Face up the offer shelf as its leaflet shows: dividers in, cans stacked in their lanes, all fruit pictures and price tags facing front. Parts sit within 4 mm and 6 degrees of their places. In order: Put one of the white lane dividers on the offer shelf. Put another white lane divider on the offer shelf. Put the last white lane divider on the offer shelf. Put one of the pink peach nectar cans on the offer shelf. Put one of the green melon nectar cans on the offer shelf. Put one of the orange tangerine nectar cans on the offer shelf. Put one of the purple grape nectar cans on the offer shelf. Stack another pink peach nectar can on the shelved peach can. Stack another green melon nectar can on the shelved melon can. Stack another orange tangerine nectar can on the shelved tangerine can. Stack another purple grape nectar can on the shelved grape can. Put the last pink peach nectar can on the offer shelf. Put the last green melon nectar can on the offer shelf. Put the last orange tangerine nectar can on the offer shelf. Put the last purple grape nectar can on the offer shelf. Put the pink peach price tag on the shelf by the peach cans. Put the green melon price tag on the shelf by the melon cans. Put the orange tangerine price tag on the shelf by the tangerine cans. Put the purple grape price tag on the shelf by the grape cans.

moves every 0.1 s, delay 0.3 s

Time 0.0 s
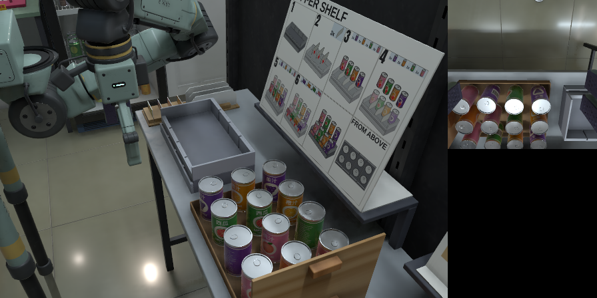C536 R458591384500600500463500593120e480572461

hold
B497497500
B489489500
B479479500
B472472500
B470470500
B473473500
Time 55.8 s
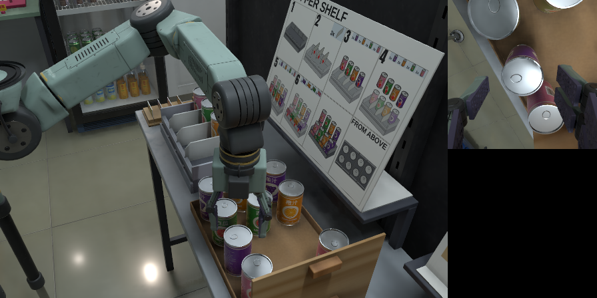C536 R504630376500600500600500494075e464569457

hold
hold
R500512500
R500524500
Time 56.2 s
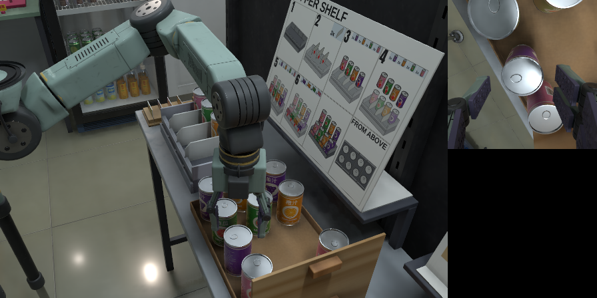C536 R504630376500600500600500494069e464569457

R500527500
R500522499
R499514499
R500508499500500500474
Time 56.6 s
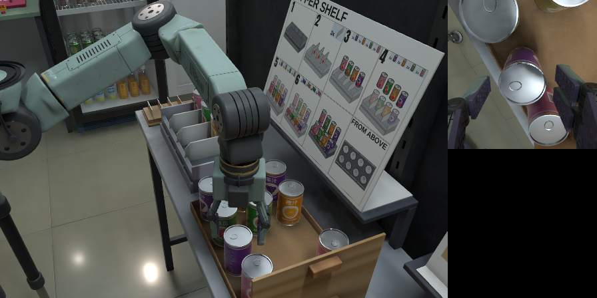C536 R504637376500600500600500494069e465572457

R500503501500501500500
R500501501500502500500
hold
hold
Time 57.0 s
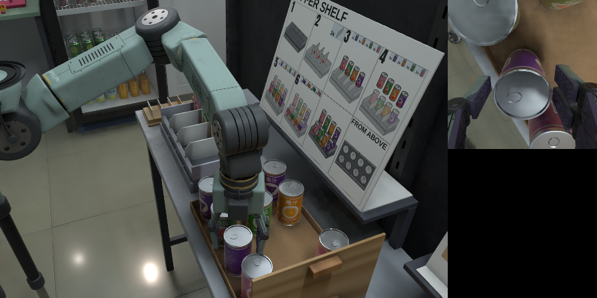C536 R504642376499600500600501493058e466574457

hold
R500483500
R500464500500503500500
R500448500499517500500
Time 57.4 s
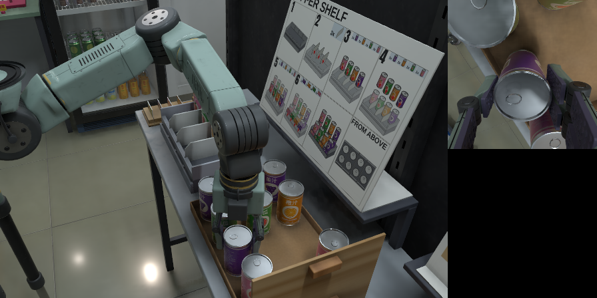C536 R504641376499600500600501493051e466574458

R500442502500531500500e495488498
R501449511500538500500
R500464523500539500500
R500477539500543500500
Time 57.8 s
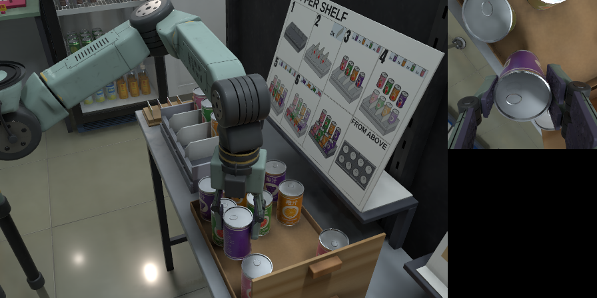C536 R504623376500600500595500470051e463568457

R499486549500547500500
R499493552500549500500
R500496553500551500500e478511534
R500498551501550500500e475505531
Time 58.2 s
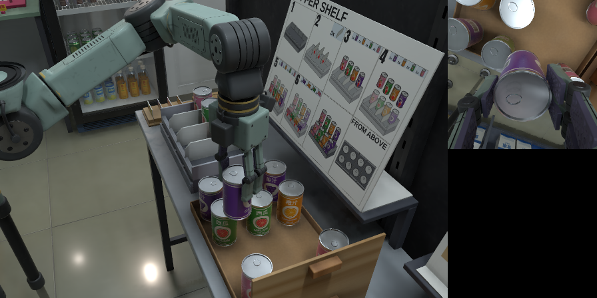C536 R503612390500600500561500421051e458570466

R499497551501550500500e472499528
R499497550500550500500e471497525
R500497552500551500500e471500524
R500497552500550500500e470498522
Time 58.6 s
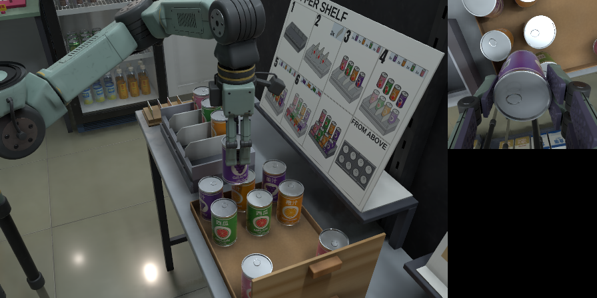C536 R503610412500600500494500400051e448574480

R499498555500550500500e470501521
R499504555500549500500e470503520
R499515553501548500500e470505519
R500531539501542499500e478509515
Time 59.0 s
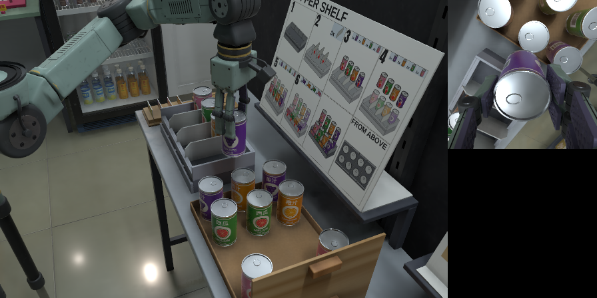C536 R502609437500600499424499435051e436573489

R500543521500534499500e487520513
R500542508500520500500
R500532502
R499516499
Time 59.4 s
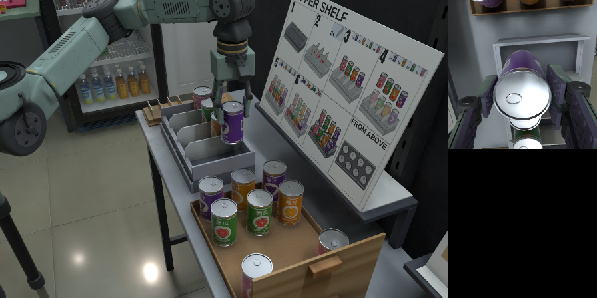C536 R502624451500600500401500485051e426578496

hold
hold
R500499500
hold
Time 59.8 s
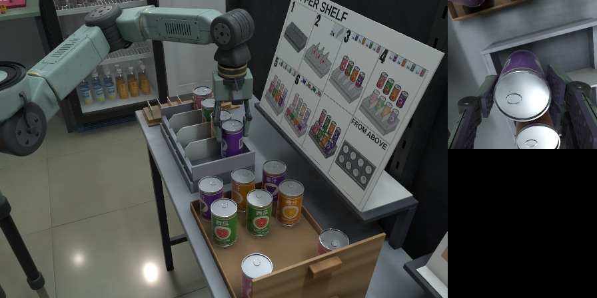C536 R502630451500600500401500488051e426583497

R500503499
R500506499500501500500
R501506499
R501505500
R500503500
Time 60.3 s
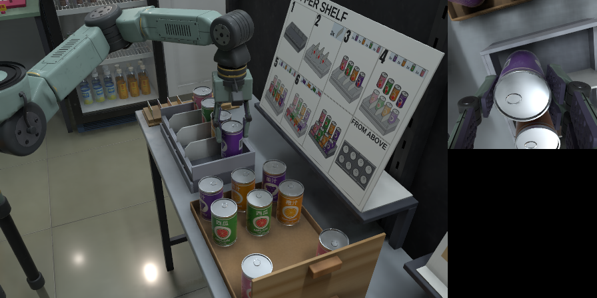C536 R502631451500600500401500488051e426584498

R499502500500500500514
R499501500500500500512
hold
hold
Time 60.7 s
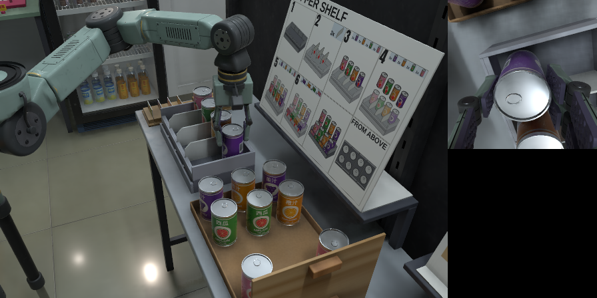C536 R502633451500600500401500488052e426584498

hold
hold
hold
hold
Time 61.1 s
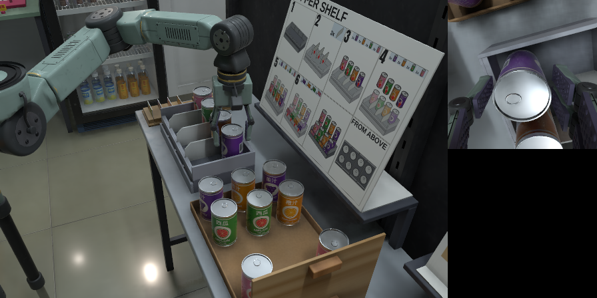C536 R502633451500600500401500488063e426585498

R500486500
R502472498500501500500
R507469488500504500500
R514475476500509500500
R522487461500515500500
R528496451500519500500
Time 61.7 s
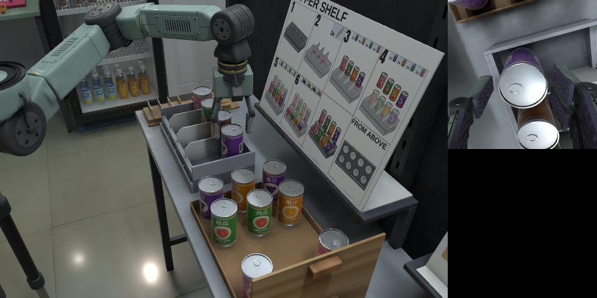C536 R504623448500600500400500492063e428580496

R531502445501522500500
R531505445500523500500
R531505445500525499500
R532506445500526499500
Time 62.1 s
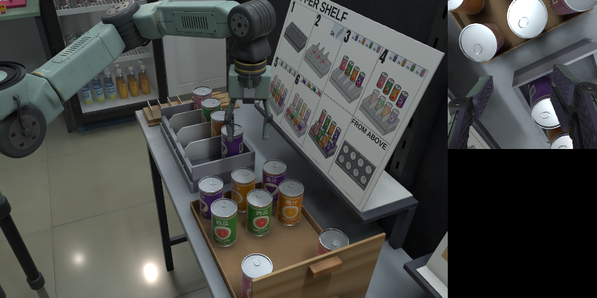C536 R514621430499600500401499516063e445578485

R532506445500526499500
R531506445499525499505
R531506445499524499500
R532506444500524499500
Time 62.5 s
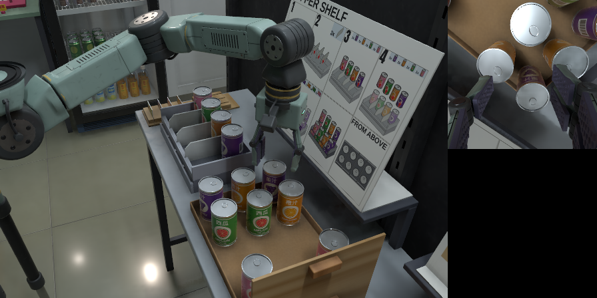C536 R528623407499600500414499551063e462580466

R531507447500522499500
R528509451500519499497
R522512463500514498500
R514513476500508498500
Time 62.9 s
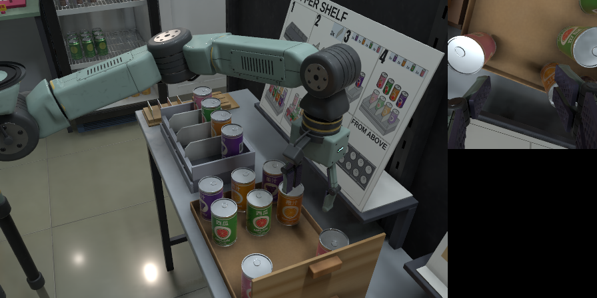C536 R542626382498600500438499579068e474582443

R508509490499504498500
hold
hold
R500500500500500500500
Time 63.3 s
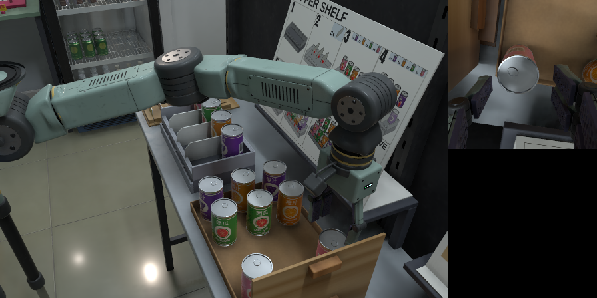C536 R547630373499600500447499585065e478585429

hold
hold
hold
R500512500
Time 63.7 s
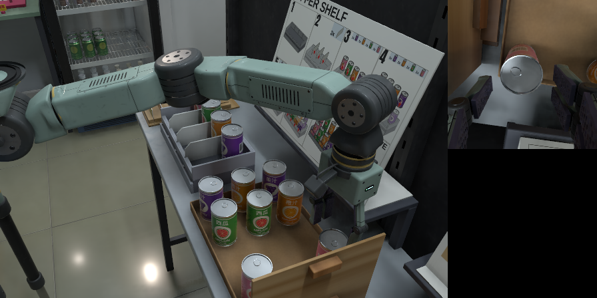C536 R547630373500600500448500585065e478585429

R500524500
R500528500
R500522500
R500514499
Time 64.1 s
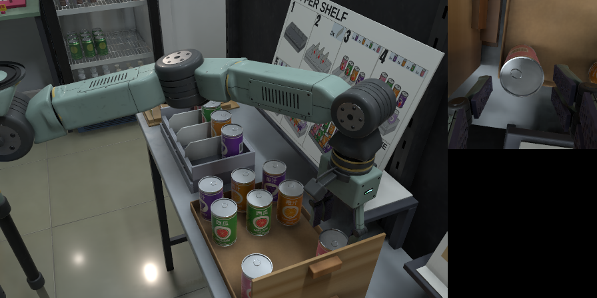C536 R547635373500600500448500585065e478587430

R500508499500500500478
R500503500500499500500
R500500500500498500500
R500499500500498500500
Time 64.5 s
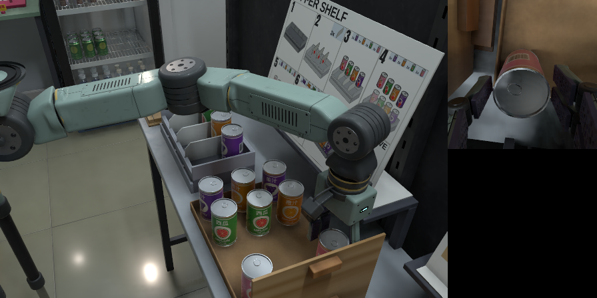C536 R547641373500600500448500585065e479590431

hold
R500500500
hold
hold
